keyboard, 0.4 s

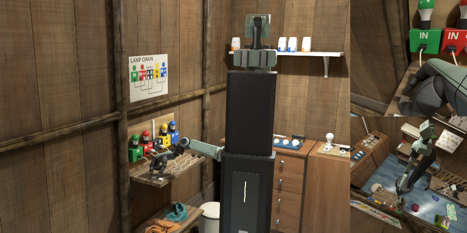R -123 807 1972, -33 79 -52, -85 0 53, 14, tips 19 33 149, 20 79 150, 8 53 91, -13 48 80. Base. Camera 843, 0 22 97, 100 0 0

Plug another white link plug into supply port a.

> a1 f14 s3
